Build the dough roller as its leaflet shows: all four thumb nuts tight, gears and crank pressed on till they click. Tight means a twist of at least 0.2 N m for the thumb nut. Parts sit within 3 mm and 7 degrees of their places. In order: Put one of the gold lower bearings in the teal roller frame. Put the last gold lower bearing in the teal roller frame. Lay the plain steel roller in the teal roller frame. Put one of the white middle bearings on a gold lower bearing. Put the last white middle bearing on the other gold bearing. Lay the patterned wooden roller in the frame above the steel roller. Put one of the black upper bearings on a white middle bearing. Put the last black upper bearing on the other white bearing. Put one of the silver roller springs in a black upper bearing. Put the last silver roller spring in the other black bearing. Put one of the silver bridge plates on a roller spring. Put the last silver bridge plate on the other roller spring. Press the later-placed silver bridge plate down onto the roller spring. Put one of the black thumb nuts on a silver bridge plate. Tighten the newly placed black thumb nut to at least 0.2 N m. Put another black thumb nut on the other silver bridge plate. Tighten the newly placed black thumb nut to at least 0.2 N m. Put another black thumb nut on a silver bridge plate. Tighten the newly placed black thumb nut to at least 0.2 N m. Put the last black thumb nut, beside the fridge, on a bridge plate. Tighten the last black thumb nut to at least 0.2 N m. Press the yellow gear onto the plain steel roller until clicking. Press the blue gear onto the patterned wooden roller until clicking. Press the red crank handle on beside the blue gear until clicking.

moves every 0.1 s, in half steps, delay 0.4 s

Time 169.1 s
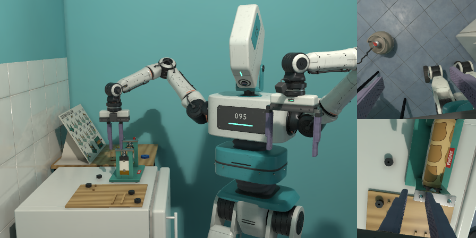C511 R432616674500600500600500498034e490528718 L587583531500600500418500557128e658516555

R500502503500430500500
R499502501500418500500e495530521
R498502504501424501466
R500502503501454501500
R500502500500484500500
hold
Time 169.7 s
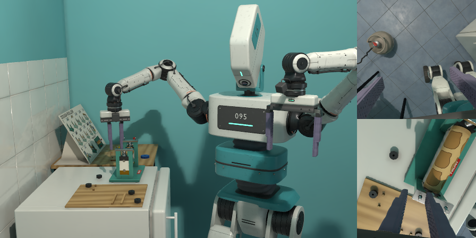C511 R432616675501600500592500539035e489532721 L587583531500600500418500557128e658516555

hold
R490502495
hold
hold
hold
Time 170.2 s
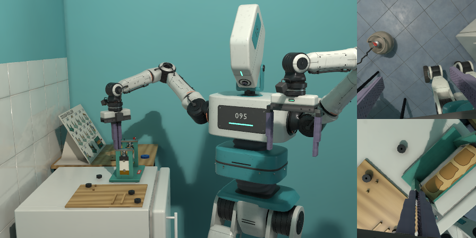C511 R433616676501600500582499557005e489534722 L587583532500600500418500557128e658516555

R492502494499548501500
R492502491499592501500
R492502488497600503500
R489502485497592503500e502478482
R489502485499578501500
R486502485496564501500
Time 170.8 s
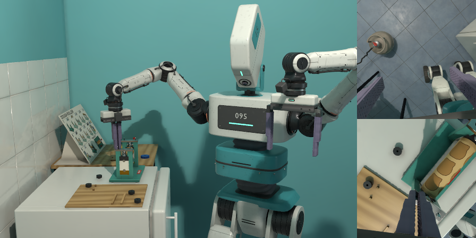C511 R433616676501600500596499527006e490531720 L587583532500600500418500557128e658516555

R486502485494552503500
R484502485494540503500
R484502485496524501500
R484502485496510504500
hold
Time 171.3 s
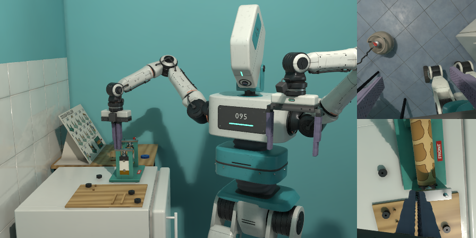C511 R434616675501600500594499465005e491526716 L587583532500600500418500557128e658516555

hold
R497502497500500500500
hold
R497502497
hold
R500500500500500500500
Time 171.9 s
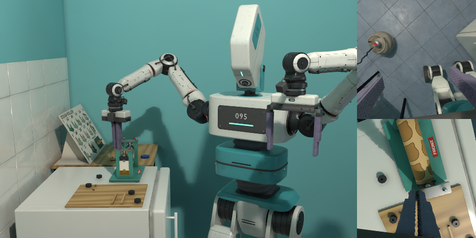C511 R434616675502600501588499452005e491523714 L587583532500600500418500557128e658516555

hold
hold
hold
R500500500500500500529
hold
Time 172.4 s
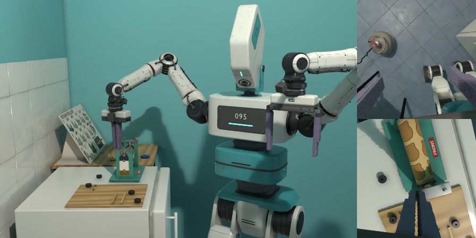C511 R434616675501600502588500452005e492523714 L587583531500600500418500557128e658516555

hold
hold
hold
hold
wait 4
R499500499496502501500
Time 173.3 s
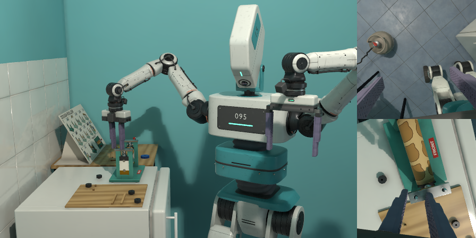C511 R434616675502600502588499452034e492523714 L587583531500600500418500557128e658516555

R497500497493502504500
hold
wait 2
R493502493500454500500
R488502490500408500500
R488502492500392500500
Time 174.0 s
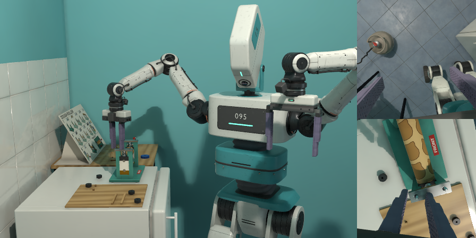C511 R434616675500600498587499451034e493523715 L587583531500600500418500557128e658516555

R494502497500392500500
R499502501501392501500e488540522
R499502501501390501500
R497502500500390500500
R496502501500392500500
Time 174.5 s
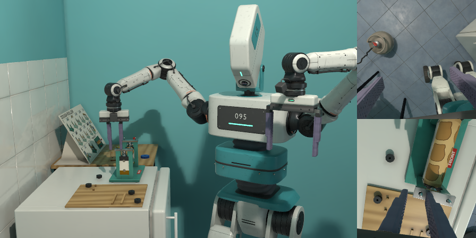C511 R432616673501600498599499515034e489529718 L587583531500600500418500557128e658516555

R497502500500392500500
R499502501500390500500
R499502501500390500500
R497502500500392500500e493530510
R497500500500392500500
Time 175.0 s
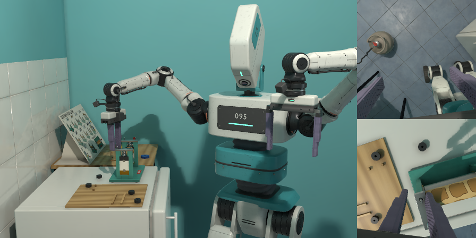C511 R431616673502600500527499596034e486540723 L587583531500600500418500557128e658516555

R499500499500390500500
R499500499500390500500
R499500501500392500500
R498500510503392500500
R499500517504400502465
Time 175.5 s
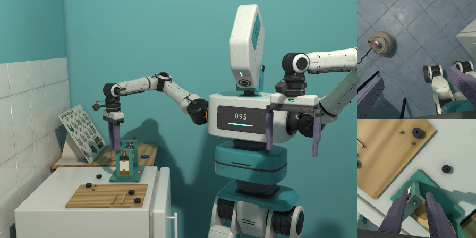C511 R431617673500600501429499571035e484547725 L587583531500600500418500557128e658516555

R500502524506438500500
R499502531507478499500
hold
hold
R484502501
